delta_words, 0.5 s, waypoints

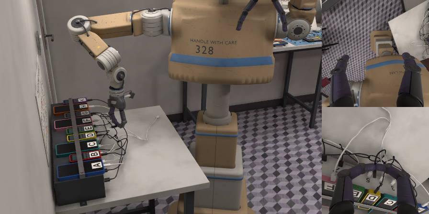R -192 762 1370, -3 100 -2, 63 0 -78, 0, tips 0 -8 130, 0 6 131. L 327 311 1220, 0 100 0, -99 0 15, 126, tips 0 75 146, 0 -74 147. Base. Camera 870, -1 44 90, 100 2 0

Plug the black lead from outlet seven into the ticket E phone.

R left 40 down 9 away 2 cw 23t500517487i500475480 L right 0 B500500500
